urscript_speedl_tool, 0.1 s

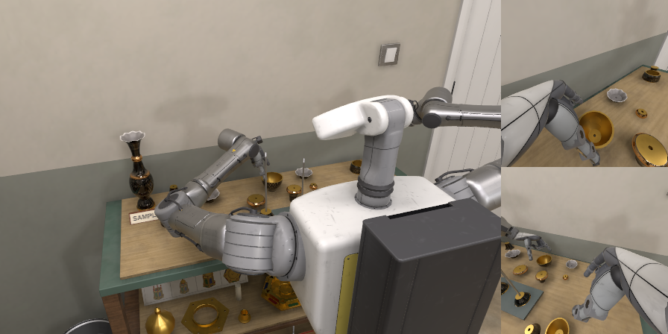R 406 558 1151, -48 87 -13, -27 0 96, 41, tips 12 11 134, 16 90 135, 7 47 80, -11 43 71. L 44 712 1270, 50 87 -4, -8 0 -100, 69, tips 9 7 134, 16 -109 135, 7 -47 80, -11 -44 71. Base. Camera 1593, -1 48 88, 100 3 0

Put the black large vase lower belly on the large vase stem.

speedl(in_tool([0.000, 0.000, 0.000, 0.00, 0.00, 0.00]), a=5) # right
rq_move(154) # right
set_thumb([0.000, 0.000, 0.000]) # right
set_index([0.000, 0.000, 0.000]) # right
set_middle([0.000, 0.000, 0.000]) # right
set_ring([0.000, 0.000, 0.000]) # right
speedl(in_tool([0.000, -0.001, 0.107, 0.00, 0.00, 0.00]), a=5) # left
rq_move(86) # left
set_thumb([0.000, 0.000, 0.000]) # left
set_index([0.000, 0.000, 0.000]) # left
set_middle([0.000, 0.000, 0.000]) # left
set_ring([0.000, 0.000, 0.000]) # left
set_base([0.000, 0.000, 0.00])
